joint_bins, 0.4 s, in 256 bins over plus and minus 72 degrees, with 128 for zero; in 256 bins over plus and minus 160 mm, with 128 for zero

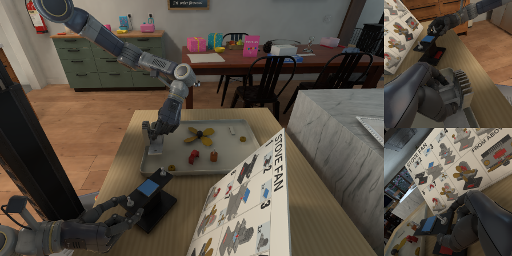R joints 55 15 -65 63 116 -40 -27, 539 -62 84, 15 97 -18, 99 -15 0, 29, tips 14 18 124, 14 78 125, 6 45 63, -10 43 56, -22 41 51. L joints 61 49 -81 69 95 -83 -49, 422 208 87, -44 -24 -87, -49 87 0, 19, tips 15 -24 124, 15 -72 125, 6 -45 63, -10 -42 57, -22 -41 52. Torso joints 662. Base. Camera 801 -249 497, -37 74 -56, 90 45 -1

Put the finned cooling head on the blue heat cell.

128 128 128 128 128 128 128 35 128 128 128 128 128 128 128 128 128 128 128 128 128 128 128 135 124 128 141 123 136 147 12 128 128 128 128 128 128 128 128 128 128 128 128 128 128 128 128 128 128 128
